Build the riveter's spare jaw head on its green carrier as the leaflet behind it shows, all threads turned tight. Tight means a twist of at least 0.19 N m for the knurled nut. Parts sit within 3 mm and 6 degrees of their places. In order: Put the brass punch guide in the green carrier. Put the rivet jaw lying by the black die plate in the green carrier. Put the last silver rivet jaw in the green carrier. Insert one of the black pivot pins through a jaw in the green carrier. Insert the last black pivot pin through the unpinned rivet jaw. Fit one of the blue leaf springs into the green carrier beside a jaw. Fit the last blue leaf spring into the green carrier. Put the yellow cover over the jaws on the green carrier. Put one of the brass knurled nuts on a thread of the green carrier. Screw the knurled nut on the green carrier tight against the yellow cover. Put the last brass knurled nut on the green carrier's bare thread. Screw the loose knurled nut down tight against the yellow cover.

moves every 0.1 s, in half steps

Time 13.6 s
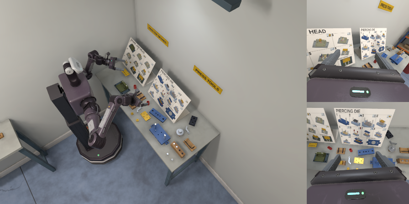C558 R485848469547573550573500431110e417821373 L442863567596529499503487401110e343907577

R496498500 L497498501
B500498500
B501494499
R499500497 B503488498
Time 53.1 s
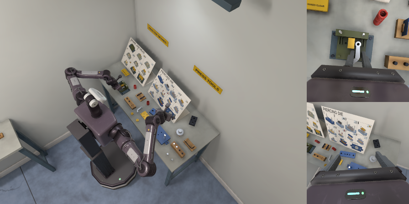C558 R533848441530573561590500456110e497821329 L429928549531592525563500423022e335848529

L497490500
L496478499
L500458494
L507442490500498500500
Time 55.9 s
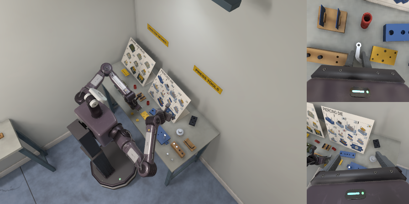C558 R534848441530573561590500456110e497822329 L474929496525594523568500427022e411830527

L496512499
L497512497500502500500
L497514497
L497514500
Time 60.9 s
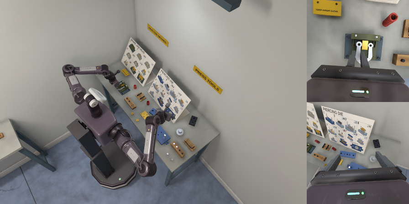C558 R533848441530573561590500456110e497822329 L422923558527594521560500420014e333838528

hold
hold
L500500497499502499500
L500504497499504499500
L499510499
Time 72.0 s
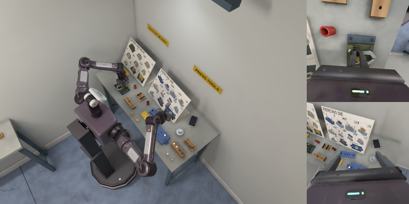C558 R534848441530573561590500456110e498822329 L435925554501600499421500439010e367826537

L499510499
L497508497
L497504497
hold
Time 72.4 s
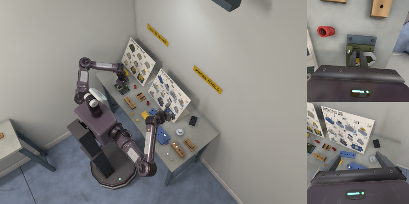C558 R534848441530573561590500456110e498822329 L435926553501600499421501439010e367827538

hold
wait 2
L499500499499500499510
L499500499499500499505
hold
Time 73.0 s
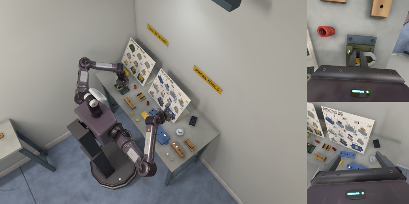C558 R534848441530573561590500456110e498822329 L435927553502600499421501439010e367827538

hold
hold
hold
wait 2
L499488499
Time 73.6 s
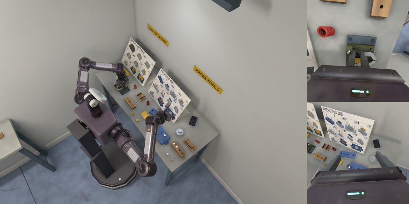C558 R534848441530573561590500456110e498822329 L435927553502600499421501439015e367827538

L497476497
L498462493
L504452484
L513460460e511476494
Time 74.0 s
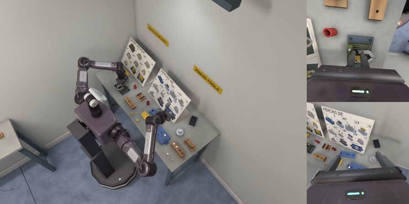C558 R534848441530573561590500456110e497822329 L435919552502600499421501439015e366824537

L523474437e521480495
L530488418501500501500
L534496408
L533500405
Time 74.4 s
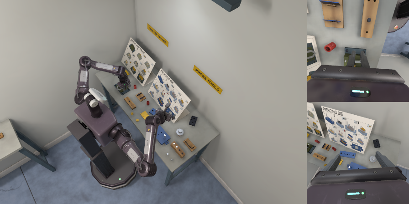C558 R534848441530573561590500456110e497822329 L442916535501600500421501439015e371821536

L534500408
L530506418
L522514433
L514526456
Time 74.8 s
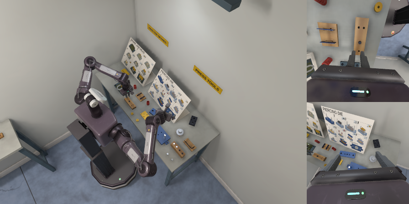C558 R534848441530573561590500456110e497822329 L448918517501600500421501439015e381822536

L508532477
L500530492
L496520499
L497510500
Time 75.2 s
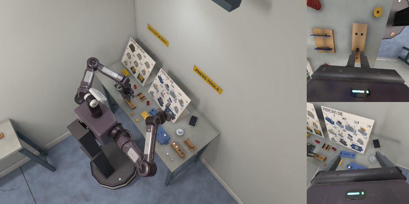C558 R534848441530573561590500456110e497822329 L450923514501600499421500439015e384825536

hold
hold
hold
L499502501500500500507
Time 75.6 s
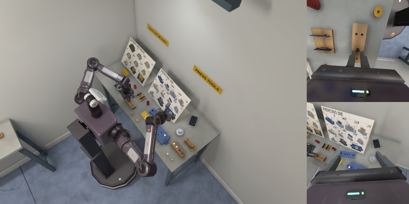C558 R534848441530573561590500456110e497822329 L450924514501600499421501439015e384825536

L500508500
L499512499
L499512499
L497510500
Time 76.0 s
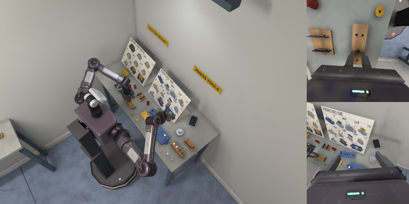C558 R534848441530573561590501456110e497822329 L450927514501600499421500439022e386826536

L497510500
L497510500
L496510499
hold
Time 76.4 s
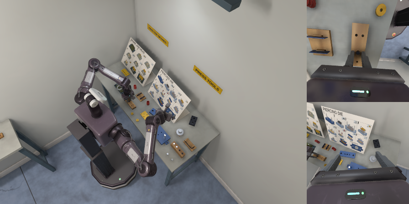C558 R534848441530573561590500456110e497822329 L450929514501600499421501439022e386828536

hold
hold
L497498500500500500478
hold
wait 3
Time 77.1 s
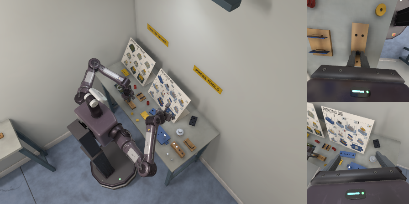C558 R534848441530573561590500456110e497822329 L450929514501600499421500439011e386828536

hold
hold
hold
L499488499e503488497
L499478499
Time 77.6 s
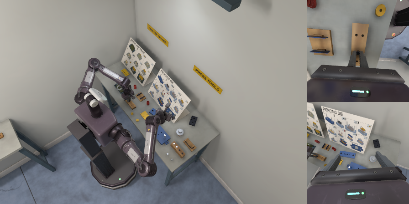C558 R534848441530573561590500456110e497822329 L450928514501600499421500439010e386827536

L497470500
L497464500
L496448504
L492434512
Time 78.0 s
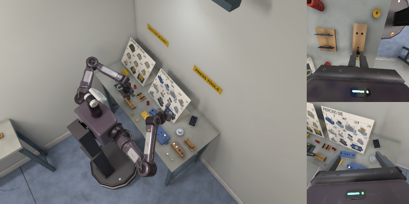C558 R534848441530573561590500456110e497822329 L450920515501600500421501439010e384822536

L483440530
L473458552
L463478575
L455494592
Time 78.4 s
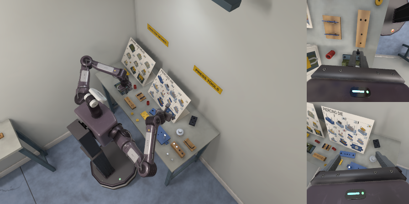C558 R534848441530573561590501456110e497822329 L445910525501600499421500439010e374819536

L452500598e453502500
L452500598
L454498596
L454500594
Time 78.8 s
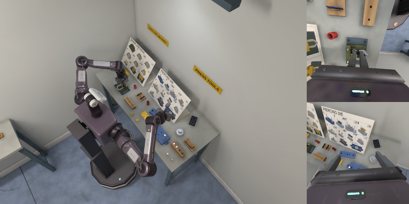C558 R534848441530573561590500456110e498822329 L434910550501600499421500439010e364821536

L459508582
L467518568
L479532543
L489540520
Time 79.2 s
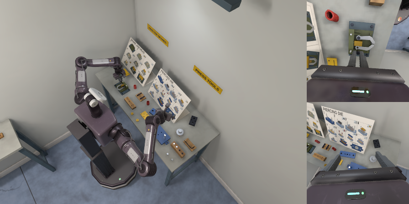C558 R533848441530573561590500456110e498822329 L428915562501600499421500439010e362823536

L495536506
L497524500
hold
hold
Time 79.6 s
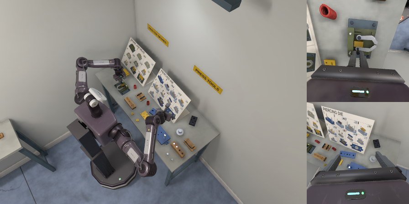C558 R533848441530573561590500456110e497822329 L427920563501600499421500439010e362826537

L500498497
hold
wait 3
L500500497
hold
